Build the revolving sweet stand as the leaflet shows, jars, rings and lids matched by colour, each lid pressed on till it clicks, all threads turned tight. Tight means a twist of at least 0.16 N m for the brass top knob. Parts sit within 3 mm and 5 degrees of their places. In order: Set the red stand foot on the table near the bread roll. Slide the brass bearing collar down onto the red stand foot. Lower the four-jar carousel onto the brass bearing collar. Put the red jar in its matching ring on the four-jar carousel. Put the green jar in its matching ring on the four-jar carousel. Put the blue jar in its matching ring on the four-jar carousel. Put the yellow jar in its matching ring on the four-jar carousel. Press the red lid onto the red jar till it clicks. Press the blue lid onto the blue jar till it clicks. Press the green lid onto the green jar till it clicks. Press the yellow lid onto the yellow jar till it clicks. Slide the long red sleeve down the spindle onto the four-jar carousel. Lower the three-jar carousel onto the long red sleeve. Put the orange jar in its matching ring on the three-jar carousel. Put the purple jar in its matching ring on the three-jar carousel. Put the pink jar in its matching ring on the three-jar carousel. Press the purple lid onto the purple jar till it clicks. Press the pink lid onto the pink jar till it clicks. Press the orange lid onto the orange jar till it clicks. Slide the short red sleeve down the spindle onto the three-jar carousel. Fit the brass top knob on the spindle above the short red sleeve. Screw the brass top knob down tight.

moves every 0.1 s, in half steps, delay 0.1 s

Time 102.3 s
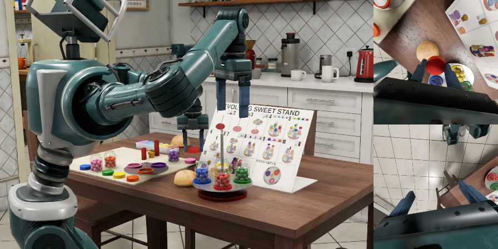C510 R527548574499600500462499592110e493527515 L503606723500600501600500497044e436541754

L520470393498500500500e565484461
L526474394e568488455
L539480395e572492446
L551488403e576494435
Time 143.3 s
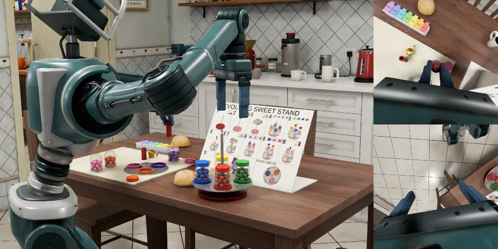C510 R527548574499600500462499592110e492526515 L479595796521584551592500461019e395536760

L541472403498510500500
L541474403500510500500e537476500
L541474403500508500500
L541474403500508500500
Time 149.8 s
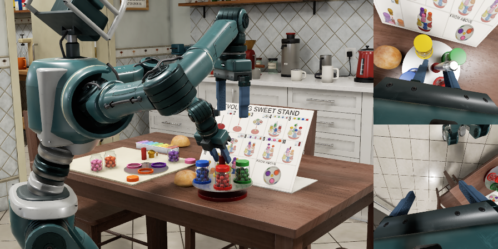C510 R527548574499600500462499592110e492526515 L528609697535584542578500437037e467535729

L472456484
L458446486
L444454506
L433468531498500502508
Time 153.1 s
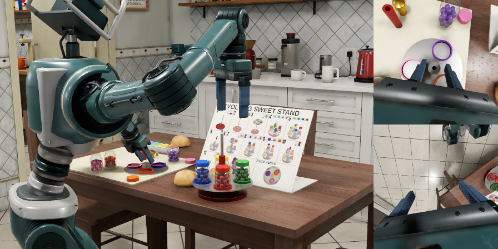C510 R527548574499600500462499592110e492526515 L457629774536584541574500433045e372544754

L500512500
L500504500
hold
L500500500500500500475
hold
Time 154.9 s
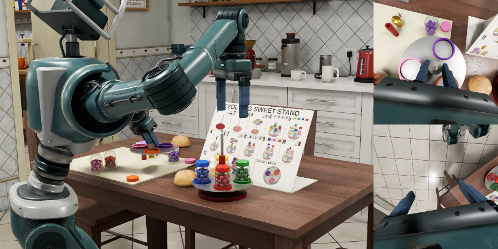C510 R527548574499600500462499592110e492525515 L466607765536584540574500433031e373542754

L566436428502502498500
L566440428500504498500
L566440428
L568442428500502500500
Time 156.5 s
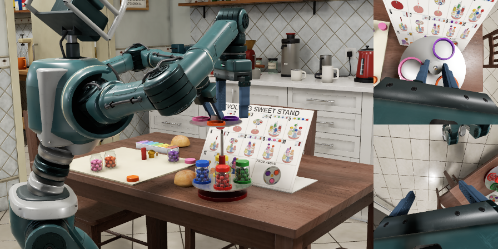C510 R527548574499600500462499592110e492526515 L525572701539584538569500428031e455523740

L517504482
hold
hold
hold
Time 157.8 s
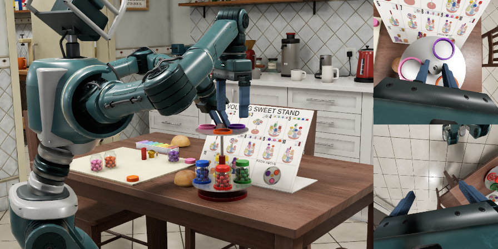C510 R527548574499600500462499592110e492526515 L528578697540584538569500428031e460526735

hold
hold
L500504500
L500512500
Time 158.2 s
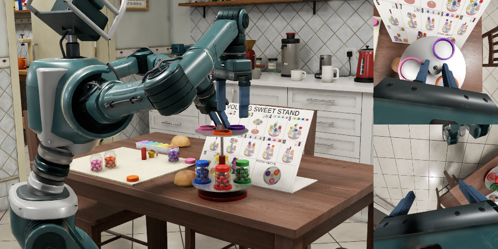C510 R527548574499600500462499592110e492526515 L528579697540584538569500428031e461527735

L500518500
L500522498
L500540500
L500556500
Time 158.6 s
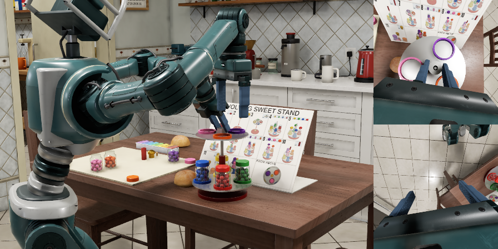C510 R527548574499600500462499592110e492526515 L528583697540584538569500428031e461529735

L500560500
L500552500
L498538500
L498522500
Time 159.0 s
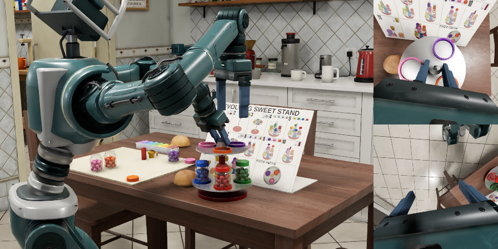C510 R527548574499600500462499592110e492526515 L528595697540584538569500428031e462535735

L500516498
L500514500
L500508500
hold
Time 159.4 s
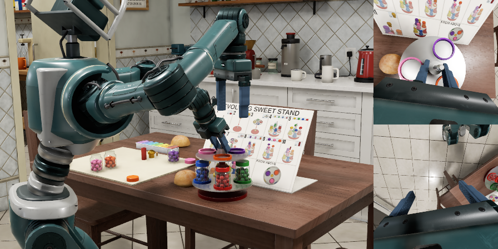C510 R527548574499600500462499592110e492526515 L528599697540584538569500428031e463538735

hold
L500498500
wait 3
L500500500500500500514
hold
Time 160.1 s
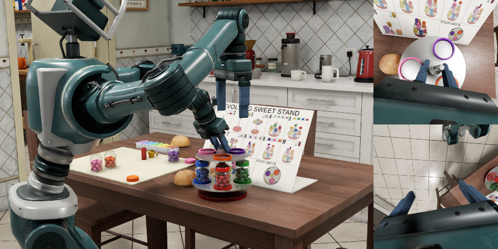C510 R527548574499600500462499592110e492526515 L528599697540584538569500428031e462538735

hold
hold
hold
L493492495
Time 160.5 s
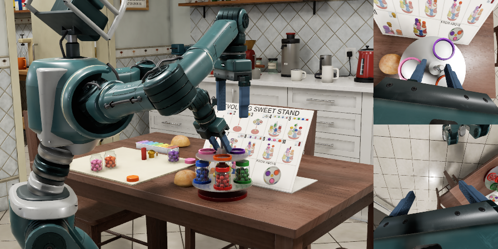C510 R527548574499600500462499592110e492526515 L528599697540584538569500428045e462538735

L484480493
L468476503
L449482519
L431490539498500502500
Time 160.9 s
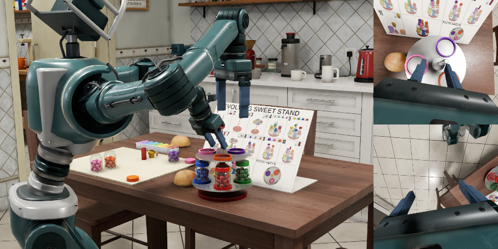C510 R527548574499600500462499592110e492526515 L523596697540584538569500427045e461536736

L414496555497498505517
L406502565493494508500
L410508564490490510500
L411512564488490513500
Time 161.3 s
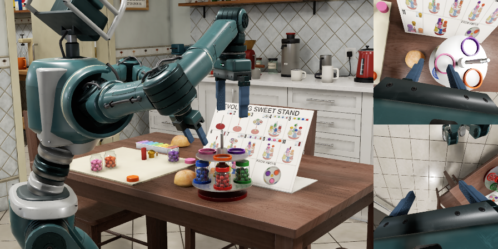C510 R527548574499600500462499592110e492526515 L505595708536586535570500429061e446535748

L410514566488490513500
L412518568488490513500e388504539
L414520568488490511500e385504527
L417520569490492510500
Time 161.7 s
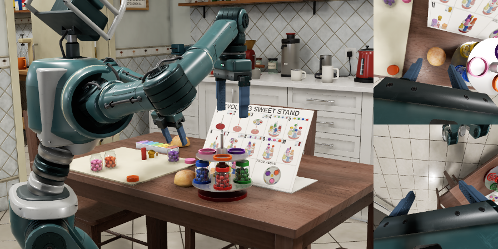C510 R527548574499600500462499592110e492526515 L486598722526592529575500434064e423537758

L419520569490492510500
L419522571488490511500
L419520571488490511500
L419520573488490511500
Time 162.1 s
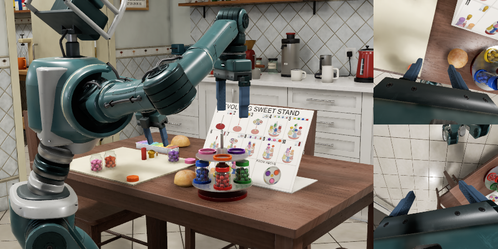C510 R527548574499600500462499592110e492525515 L468603737518596522580500439064e397539760

L419522573488490511500
L419522573488492509500
L419520573488492509500e419512464
L421518572488490509500e433516465
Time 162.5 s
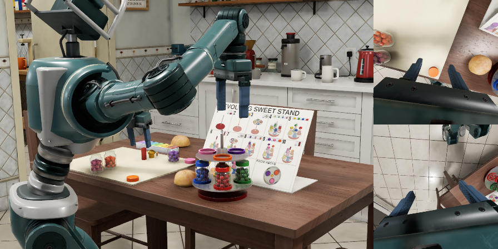C510 R527548574499600500462499592110e492525515 L451607752510599514583499445064e374541755

L421518572488490511500
L421518570488492509500
L421516570488492509500
L423512570489492506500
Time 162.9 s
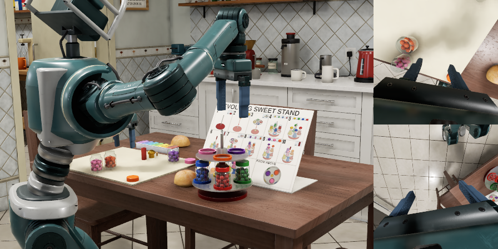C510 R527548574499600500462499592110e492526515 L434611767503600504587499450064e362543748

L428510567495496505500
L443506551498498502500e483508485
L460504535
L479502519
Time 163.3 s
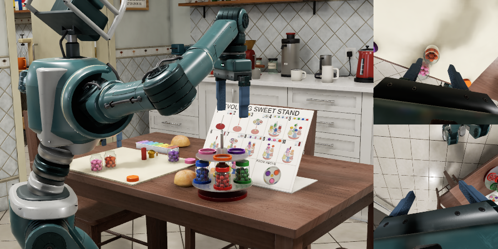C510 R527548574499600500462499592110e492526515 L420613779501600499588499453064e356544744

hold
hold
hold
L500522500
L500544498
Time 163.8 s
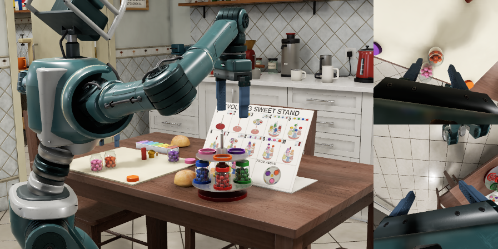C510 R527548574499600500462499592110e492526515 L418613781500600500588500453064e355544743

L500556498
L502556498
L500546500
L500534500
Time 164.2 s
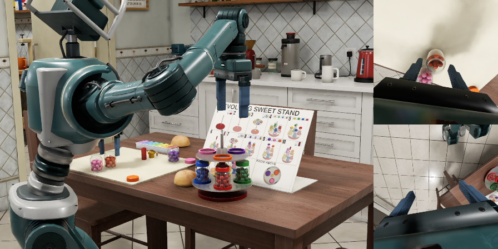C510 R527548574499600500462499592110e492526515 L418624780500600500588500453064e358543745

L500518500
hold
hold
L500498500500500500475
hold
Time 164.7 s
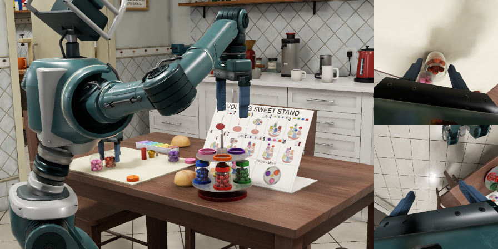C510 R527548574499600500462499592110e492526515 L418628780500600500588500453064e359543746

L500500500
hold
hold
hold
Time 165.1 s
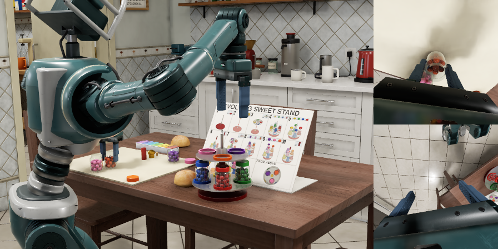C510 R527548574499600500462499592110e492526515 L418628780500600500588500453048e359543746

L500498500
L502484498
L509468492
L526458476e497508497
L546454459
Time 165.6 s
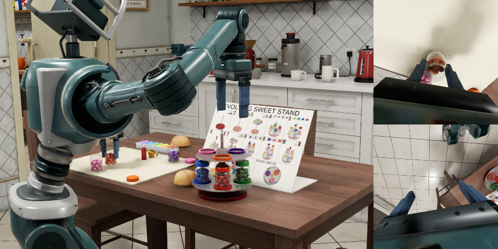C510 R527548574499600500462499592110e492526515 L419624779500600500588500453048e358543745

L562454444
L568456434
L573456429498498500500
L573458429
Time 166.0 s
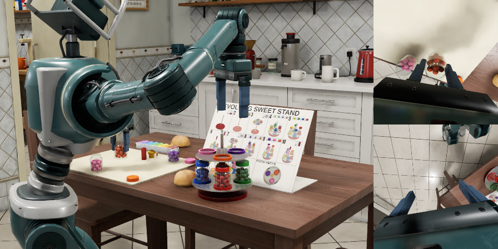C510 R527548574499600500462499592110e492525515 L433614767500600500588500453048e361543747

L575460429
L575460429500498500500
L575462429
L574466427
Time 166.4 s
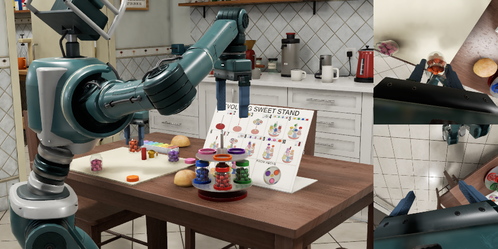C510 R527548574499600500462499592110e492525515 L449605752500600501589501455048e373542754

L574468427498498498500
L575468429
Re500500502 L575468429e599478515
L576470426
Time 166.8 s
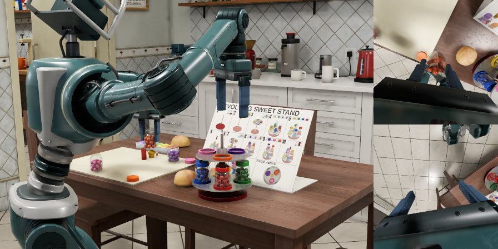C510 R527548574500600500462500592110e492525515 L465598737500600500590500456048e391539760

L577472428500498500500
L576476426
L578478426
L579478428500498498500e605474473
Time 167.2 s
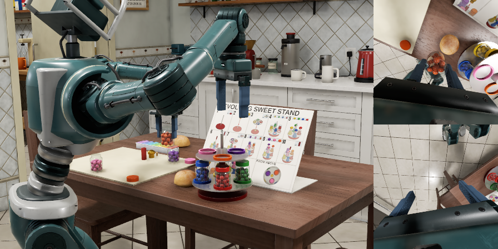C510 R527548574500600500462500592110e492526515 L481593721500600500590501456048e415534760

L579480428
L579482428
L580486425498498500500
L581486427
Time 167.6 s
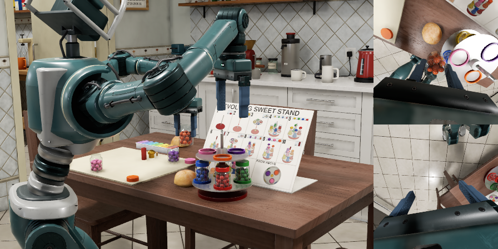C510 R527548574500600500462500592110e492525515 L498589706500600500590500457048e437530753

L581490427e587492438
L581494427e581488431
L577498432502498498500e575496429
L571502440e563506433
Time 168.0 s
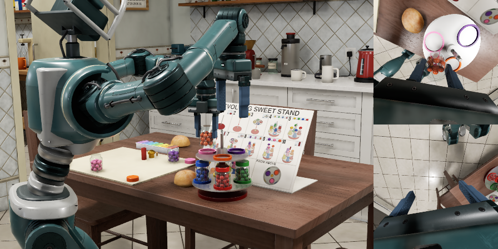C510 R527548574499600500462500592110e492525515 L516587690499600500591501458048e456528739

L554506456e546508447
L534506470e529502463
L515504486
L505500497
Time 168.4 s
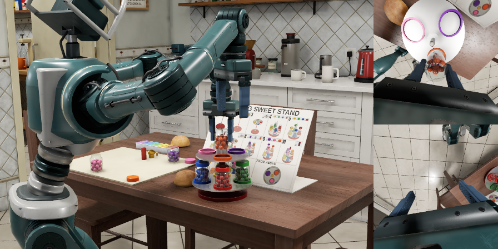C510 R527548574499600500462499592110e492526515 L526588682500600500591500459048e467529728

hold
hold
L498512498
L497524497
L500528498
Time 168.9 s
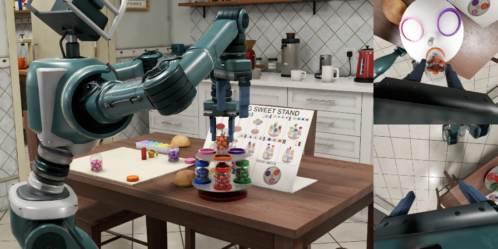C510 R527548574499600500462499592110e492526515 L526589681500600500591500459048e467530727

L500522498
L500520500
L500516500
L500510500
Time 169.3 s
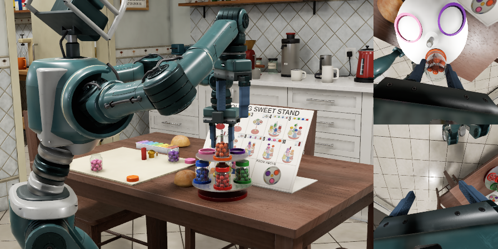C510 R527548574499600500462499592110e492526515 L526594681500600500591500459048e468532727

hold
hold
L500502500500500500516
hold
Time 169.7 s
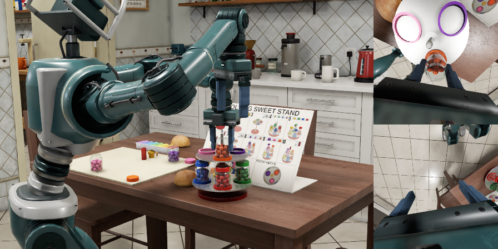C510 R527548574499600500462499592110e492526515 L526596681500600500591500459048e468533727

hold
hold
L500496500
L500480502
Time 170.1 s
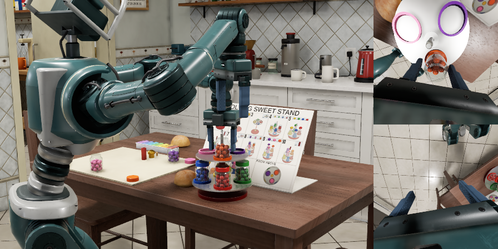C510 R527548574499600500462499592110e492526515 L526596681500600500591500459064e468533727

L499460504
L495442515
L490434531
L484440557e468468533
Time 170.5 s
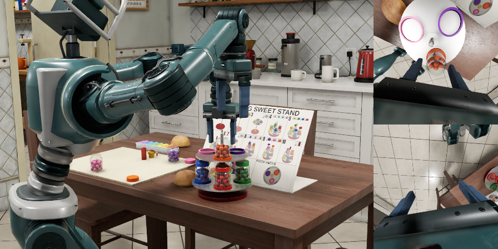C510 R527548574499600500462499592110e492526515 L526588682500600500591500459064e467530728

L476452577500502500500e455474547
L469472593e446488555
L466488599500502502500e439500558
L465504602e440508554
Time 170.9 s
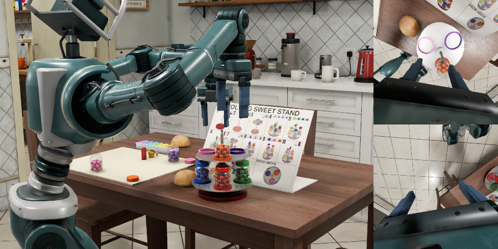C510 R527548574499600500462499592110e492526515 L521578697501600500591499458064e458525738

L464514600500502500500e439512550
L464522600500502500500e438516546
L462528600e441516539
L464534598
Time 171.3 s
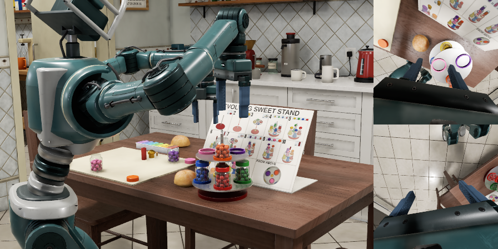C510 R527548574499600500462499592110e492525515 L513580719500600500590500457064e444527749

L463534596500502500500
L463538594
L463542594
L463544594502502500500
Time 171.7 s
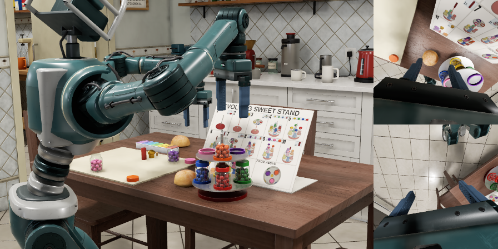C510 R527548574499600500462499592110e492526515 L505588739500600499590499456064e432532755

L463544592e456512514
L463544592
L464544590500502500500
L464546590
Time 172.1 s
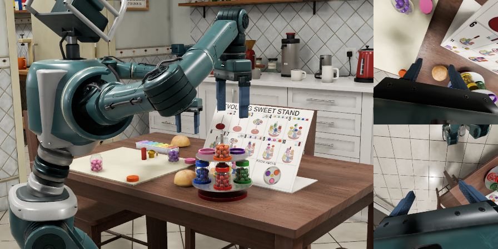C510 R527548574499600500462499592110e492526515 L496597759500600500589499455064e422536759

L463546592502502502500
L463542594
L465540593e494510501
L466534591
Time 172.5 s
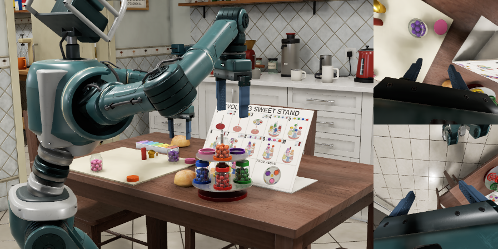C510 R527548574500600500462499592110e492526515 L488607779500600500589500454064e417541760

L471528584
L479518564500502500500
L487508544
L494502522
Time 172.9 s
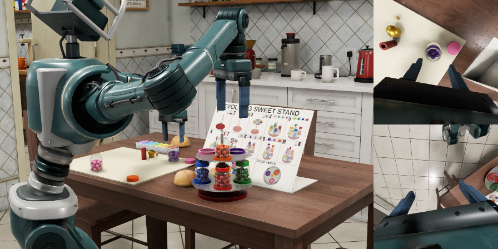C510 R527548574499600500462499592110e492526515 L482613796500600499588500453064e419543759

L499500506
hold
hold
L500522500
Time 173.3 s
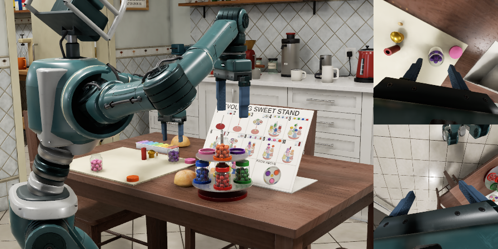C510 R527548574499600500462499592110e492526515 L481613799500600499588500453064e420544759

L502542498
L502556498
L502558498
L500548500
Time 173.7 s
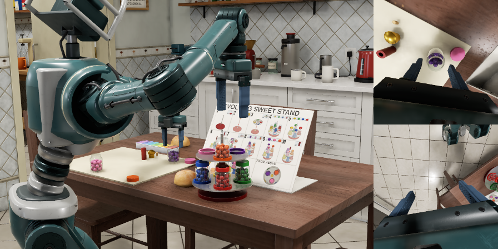C510 R527548574499600500462499592110e492526515 L481621798500600500588500453064e421547759

L500532500
L500516500
hold
L500500500
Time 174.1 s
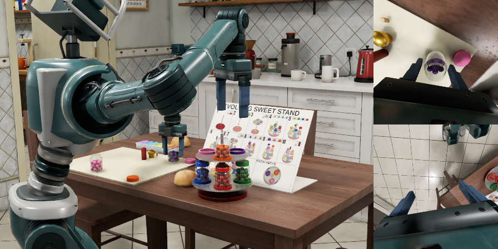C510 R527548574499600500462499592110e492526515 L481628798500600500588500453064e423550758

L500500500500500500475
hold
hold
hold
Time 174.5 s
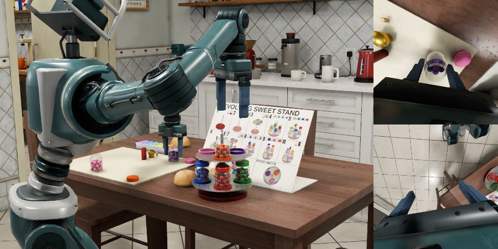C510 R527548574499600500462499592110e492526515 L481628798500600500588500453051e423550758

L500496500
L503482497
L506466490e493476504
L518454470
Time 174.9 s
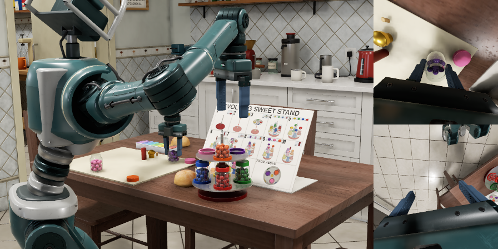C510 R527548574499600500462499592110e492526515 L482627798500600500588500453049e423550758

L532448448
L543446432500498500500
L549444422
L551446415500498500500
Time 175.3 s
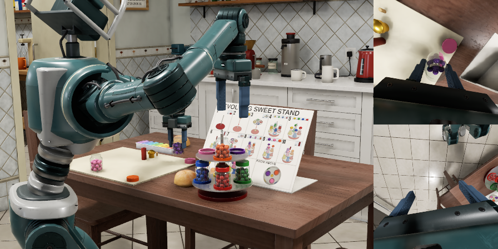C510 R527548574499600500462499592110e492525515 L488617788500600500589500454049e421544759

L551450415e523476495
Re498498498 L551454413498498500500e531476491
L551456413e534480489
L550460411498498500500e540482485
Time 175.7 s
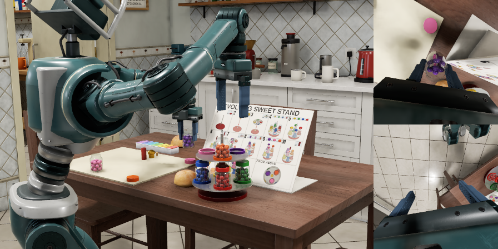C510 R527548574499600500462499592110e492525515 L499606770500600500589500455049e426539758

L554462411500498500500
L552466409500498500500
L554468409
L554472407498498500500
